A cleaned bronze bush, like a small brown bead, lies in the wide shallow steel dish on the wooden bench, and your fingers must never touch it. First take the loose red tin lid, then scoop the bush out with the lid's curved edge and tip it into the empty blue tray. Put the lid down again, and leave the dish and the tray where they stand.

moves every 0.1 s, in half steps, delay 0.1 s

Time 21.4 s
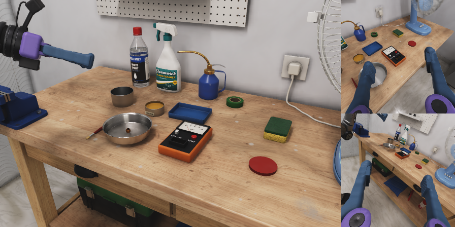C527 R509558272486516598599496514100e477605177 L456547403589537525537472412100e373599393

hold
L507504500500502500500
L519510499501504502500
L540522499504508502500
L567536498506514505497
L585546497507518507500
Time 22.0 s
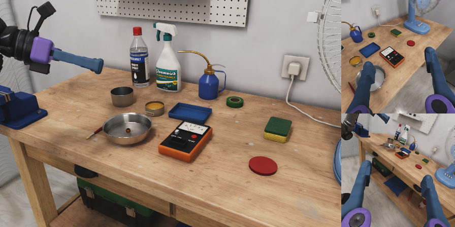C527 R509558272486516598599496514100e477605177 L463551403590538522533474409097e373599393

L599554495507520507500
L606556495509522506500
L608556494509524506497
L606558495510524508500
L606558495510524508500
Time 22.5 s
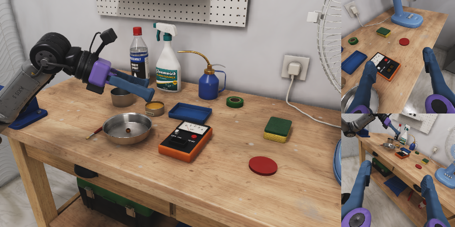C527 R509558272486516598599496514100e477605177 L491566402589544507515483403094e378593400

L607558497509524506500
L607558497509522506497e585498507
L607556497509522506500e599512492
L608556494509524506500e604512482
L608556494510524508500e607508475
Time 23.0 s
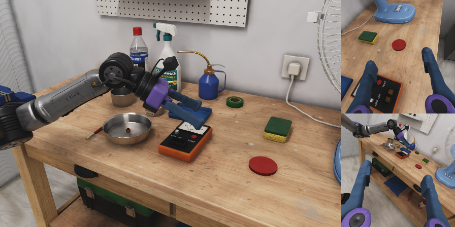C527 R509558272486516598599496514100e477605177 L520582401586551492495492400091e398589404

L608556494510522508500
L600552494507520507500
L590546496506520505497
L568536497507516503500
L545524498504508502500
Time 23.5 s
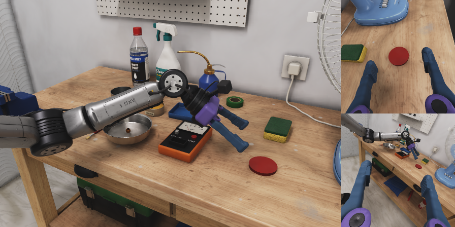C527 R509558272486516598599496514100e477605177 L547597400579558478475498403091e426588396

L523510499503504501500
L509502499503502501500
hold
hold
hold
hold
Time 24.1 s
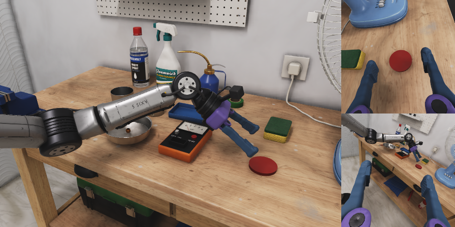C527 R509558272486516598599496514100e477605177 L551599400578559477472500404088e433586393

L506506501
L513516498
L524528496
L531538496
L530546494
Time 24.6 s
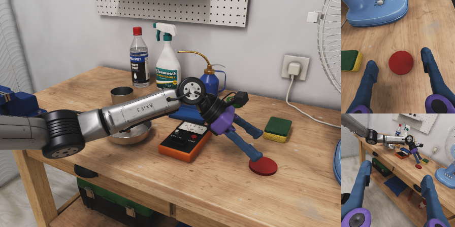C527 R509558272486516598599496514100e477605177 L555603399578559477472500404088e436587391

L524550496500498500500
L516542499
L507532500
L503520501
L502510499
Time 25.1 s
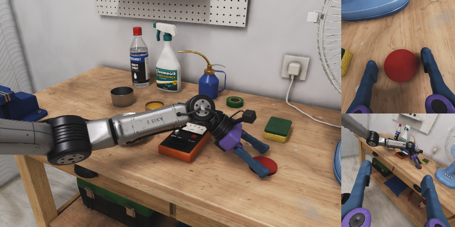C527 R509558272486516598599496514100e477605177 L560615399578559478472500404088e441588386

hold
hold
L498500501500500500472
hold
hold
hold
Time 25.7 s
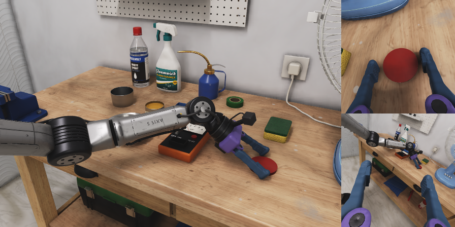C527 R509558272486516598599496514100e477605177 L560615399578559478472500404074e441588386

hold
hold
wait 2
L500492500
L500482500499500503500
L500466500501500504500
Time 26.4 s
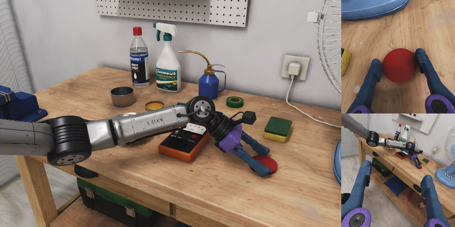C527 R509558272486516598599496514100e477605177 L560614399578559478472500404070e441588386

L497452499501498504500
L486444505493494507500
L475442513485486510500e488490518
L458448519472474512500
L438456526460462516500
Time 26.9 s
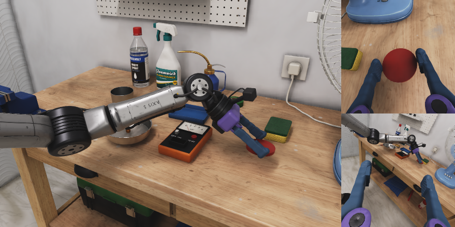C527 R509558272486516598599496514100e477605177 L556600400575563479481490402070e440584390

L425462532451454517500
L421466533446450517500
L419472534446448517500
L417478535446448517500
L416484536446446517500e440508519
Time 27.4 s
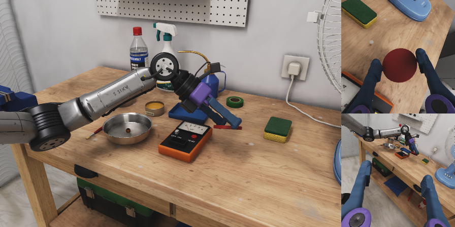C527 R509558272486516598599496514100e477605177 L535591409574565483529447420070e424586399

L417488535448446519500e443508515
L417492535448446519500e444504514
L417494535448446519500
L417496535448444519500
L416498533449442518500
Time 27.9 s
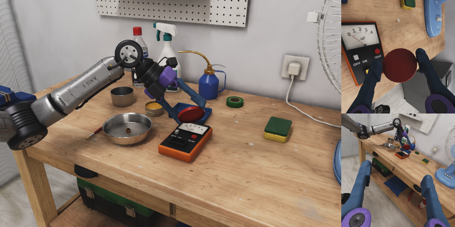C527 R509558272486516598599496514100e477605177 L509588420570571488569429486070e404588404

L416498536451442517500
L416500536451442517500e451506500
L417502535451442517500e458510495
L417504535453440516500e459510494
L417504535453440516500e460512491
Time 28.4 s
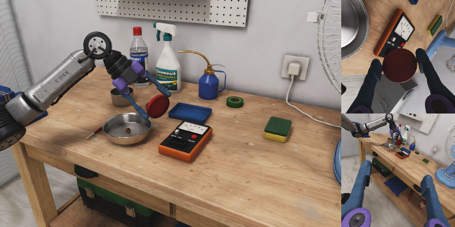C527 R509558272486516598599496514100e477605177 L486587429565576492566449555070e390590404

L417506535454438515500e466514489
L417508535454438515500
L419510534456438513500
L425510532460444513500e465504492
L438510526468454510500e462492497
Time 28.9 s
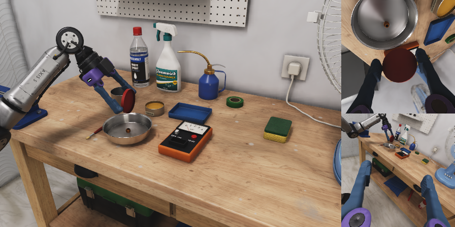C527 R509558272486516598599496514100e477605177 L465588437560580495529484594070e383593401

L456506518477468509500
L474504511486480505500
L487502506494490502500
L497502502
hold
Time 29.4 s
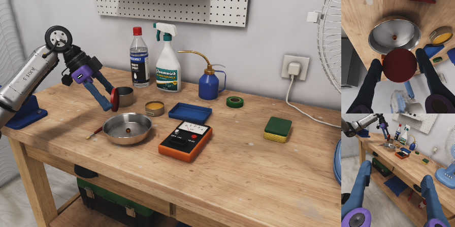C527 R509558272486516598599496514100e477605177 L457590441557582496507500600070e377592400

hold
L502506496
L505514494
L508532494
L509548499499500498500
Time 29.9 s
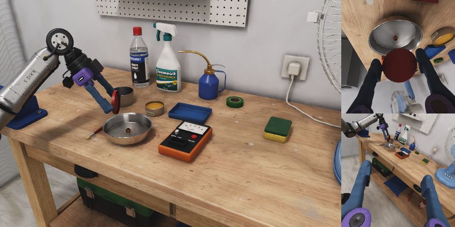C527 R509558272486516598599496514100e477605177 L458592440557582496508500600070e377593399

L507554500499498496500
L504552499501500494500
L504542499501500497500
L507532500
L512518499
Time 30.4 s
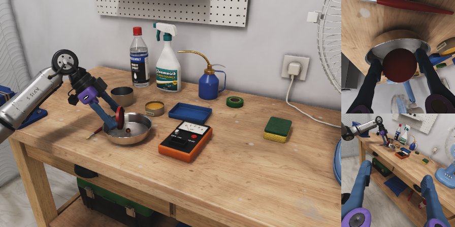C527 R509558272486516598599496514100e477605177 L459605440559580496507500600070e376599394

L513508498
L519502499
L526500499
L529500497
L529500497
